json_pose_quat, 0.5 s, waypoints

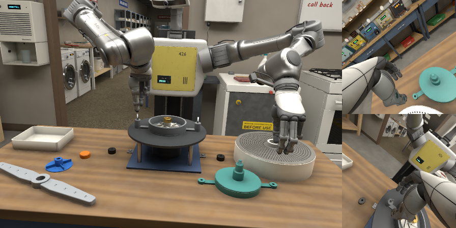R 561 -98 1004, 0 0 -100, -100 -6 0, 51, tips 13 17 134, 26 84 136, 7 84 135, -11 44 72. L 722 327 961, 0 0 -100, -100 0 0, 49, tips 13 -18 134, 26 -83 136, 7 -84 136, -11 -44 71. Base. Camera 1382 57 1245, -95 -5 -31, -6 100 4
{"right": {"position": [0.561, -0.098, 1.004], "rotation": [0.002, 0.729, -0.685, 0.000], "gripper": 0.051, "thumb": [0.013, 0.017, 0.134], "index": [0.026, 0.084, 0.136], "middle": [0.007, 0.084, 0.135], "ring": [-0.011, 0.044, 0.072]}, "left": {"position": [0.722, 0.327, 0.961], "rotation": [0.000, -0.706, 0.708, 0.002], "gripper": 0.049, "thumb": [0.013, -0.018, 0.134], "index": [0.026, -0.083, 0.136], "middle": [0.007, -0.084, 0.136], "ring": [-0.011, -0.044, 0.071]}, "base": [0.000, 0.000, 0.000]}

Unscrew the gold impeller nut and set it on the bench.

{"right": {"position": [0.556, -0.036, 1.005], "rotation": [-0.001, 0.354, -0.935, -0.002], "gripper": 0.052, "index": [0.026, 0.085, 0.136], "middle": [0.007, 0.085, 0.135]}, "left": {"rotation": [-0.003, -0.701, 0.713, 0.001], "gripper": 0.050, "ring": [-0.011, -0.043, 0.071]}, "base": [0.000, 0.000, -0.001]}
